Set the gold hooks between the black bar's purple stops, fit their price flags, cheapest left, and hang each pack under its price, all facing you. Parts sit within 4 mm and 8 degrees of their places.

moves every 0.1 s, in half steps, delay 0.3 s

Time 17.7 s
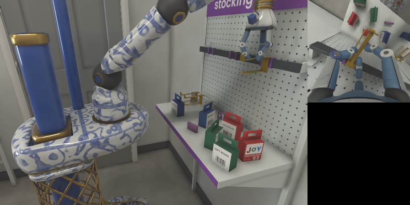C522 R592523416500600492471508595024t500488648i521512647m480513646e516484402

Rt500493499
Rt500491501
Rt500492501
hold
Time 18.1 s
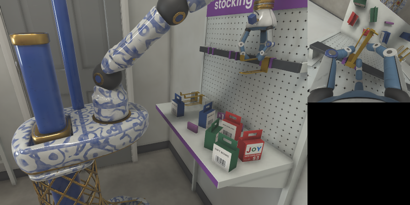C522 R592523416500600492471508595038t500480646i527516647m474516646e516484402

Rt500498500
hold
hold
R500480500
R497464503
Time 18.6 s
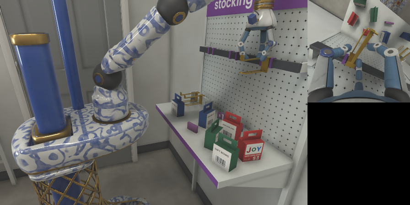C522 R592523416500600492471508595045t500471647i528516646m473516646e516484402

R484464523498498500500
R468476546499498498500
R453502569501496496500
R445532583503494497500
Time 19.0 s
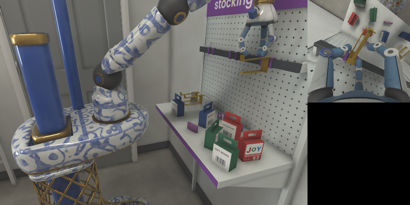C522 R591518417500600492471508595045t500472647i528516646m473516646e517484404

R443554591504494499500e458470486
R447568594506496499500e472480489
R451574593506496499500e482488498
R455578594506496499500e494494509
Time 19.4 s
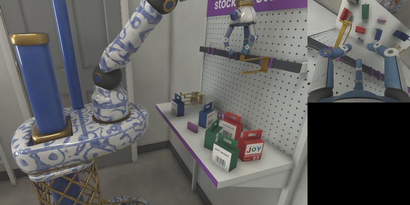C522 R581521432503600492468509594045t500472647i528516646m473516646e508476403

R463580596506498499500e508502516
R469580595506500499500e523510524
R475580597506502501500e532518530
R477580597506502501500e538524538
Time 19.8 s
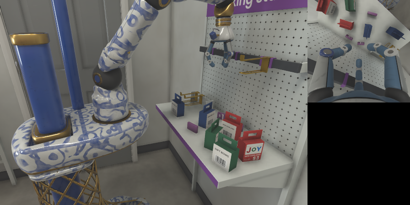C522 R571537451504600495466506594045t500472647i528516646m473516646e504473403

R477580597e541526543
R477580597504502499500e542530549
R477580597504502499500e541534553
R477580595506502499500
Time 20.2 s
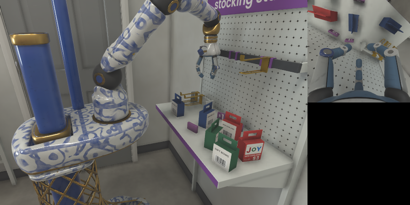C522 R565554472503600498467503594045t500472647i528516646m473516646e511476410

R478580593
R479578589504502501500
R485566570
R492550543
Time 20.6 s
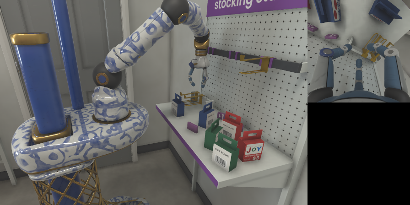C522 R560571492503600500468501595045t500472647i528516646m473516646e519484422

R495528519502500499500
hold
hold
hold
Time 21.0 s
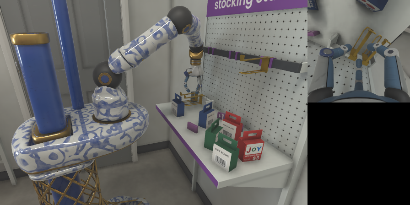C522 R557584505502600501469500595045t500472647i528516646m473516646e525492434

hold
R502514500
R503530503
R503536503
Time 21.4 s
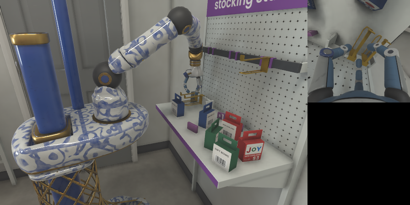C522 R557584505503600501469499595045t500472647i528516646m473516646e525492434

R502532500498502500500
R500520500
R500508502500500500500e505508497
R500500500
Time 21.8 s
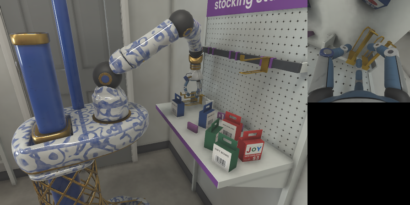C522 R557590505502600501469500595045t500472647i528516646m473516646e526495435

hold
Rt500508500i495497501m504497501
Rt500507501
Rt500507501i495497501m504497501
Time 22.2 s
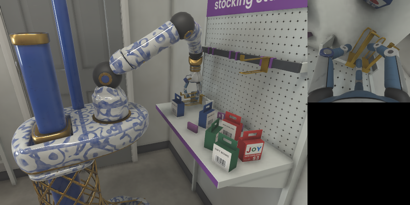C522 R557592506502600501470500595045t500472647i528516646m473516646e527496436

Rt500508500i494496500m506496500
Rt500510498i495497499
Rt500511498m504497499
Rt500511497
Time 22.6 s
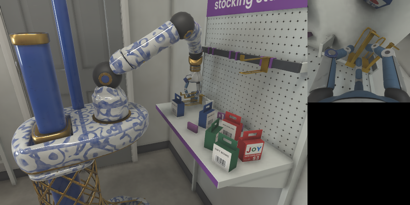C522 R557592506503600501470500595034t500479648i523514648m477514647e527496436

Rt500511497
Rt500511496i498497499m503498499
Rt500512496i497495499m504495499
Rt500511495i496492498m504492498
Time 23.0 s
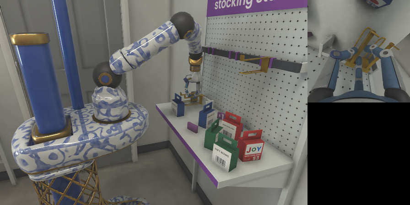C522 R557592506503600501470500595021t500490646i519512647m481512647e527496436

Ri496489498m504489498
Ri496488497m505488496
R500496498i495488496
R500480498
R500464500
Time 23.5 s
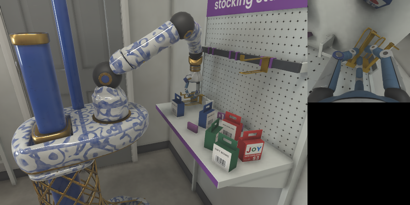C522 R557592506503600501470500595019t500492647i518513647m482513647e527496436

R500454500
R500452500
R499456498
R498458493
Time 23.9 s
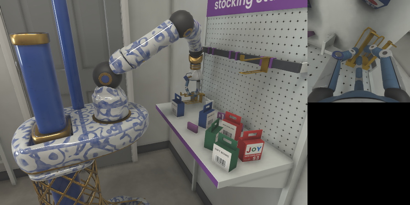C522 R557588506503600501469500595019t500491647i518511647m482512647e526495435

R500448484
R503432470e483472469
R508416450
R512406431500500502500
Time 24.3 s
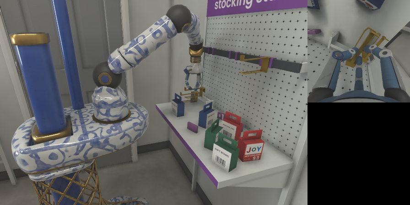C522 R557579505503600501469500595019t500491647i518511647m482512647e523490434

R513404421
R513404419499500504500
R514404417e464470452
R514406417e465474457
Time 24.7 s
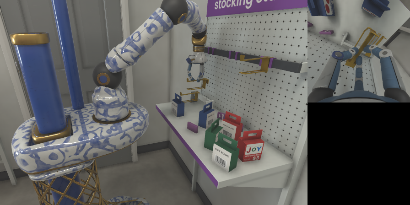C522 R559562495503600501469500595019t500491647i518511647m482512647e518482425

R516406415497500503500e468478463
R516406417e472482473
R520406418e477488478
R523410423e487494485
